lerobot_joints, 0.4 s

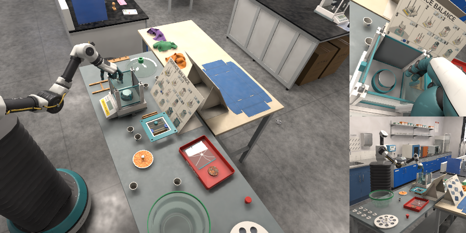R joints 45 2 75 -24 -98 47, 599 -322 253, -1 7 -100, 56 -83 -6, 82, tips 15 -2 124, 24 95 125, 6 95 125, -10 40 66, -21 39 59. Torso joints 443. Base. Camera -201 -1007 1123, 61 21 -76, 39 -92 6
{"j1.pos": 45.4, "j2.pos": 2.4, "j3.pos": 75.2, "j4.pos": -24.4, "j5.pos": -97.8, "j6.pos": 47.0, "grip.pos": 86, "thumb_x.pos": 14.7, "thumb_y.pos": -1.8, "thumb_z.pos": 124.3, "index_x.pos": 23.8, "index_y.pos": 95.2, "index_z.pos": 125.2, "middle_x.pos": 6.0, "middle_y.pos": 95.3, "middle_z.pos": 125.2, "ring_x.pos": -10.3, "ring_y.pos": 40.2, "ring_z.pos": 65.9, "little_x.pos": -21.2, "little_y.pos": 38.9, "little_z.pos": 59.5, "t1.pos": 442.8, "forward.pos": 0.0, "left.pos": 0.0, "turn_left.pos": 0.0}

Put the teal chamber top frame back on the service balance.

{"j1.pos": 53.6, "j2.pos": 2.5, "j3.pos": 62.7, "j4.pos": -24.6, "j5.pos": -106.7, "j6.pos": 64.6, "grip.pos": 86, "thumb_x.pos": 14.8, "thumb_y.pos": -1.7, "thumb_z.pos": 124.3, "index_x.pos": 23.8, "index_y.pos": 95.4, "index_z.pos": 125.1, "middle_x.pos": 6.0, "middle_y.pos": 95.5, "middle_z.pos": 125.2, "ring_x.pos": -10.4, "ring_y.pos": 40.1, "ring_z.pos": 65.9, "little_x.pos": -21.5, "little_y.pos": 39.0, "little_z.pos": 59.5, "t1.pos": 442.8, "forward.pos": -0.1, "left.pos": 0.1, "turn_left.pos": 0.0}
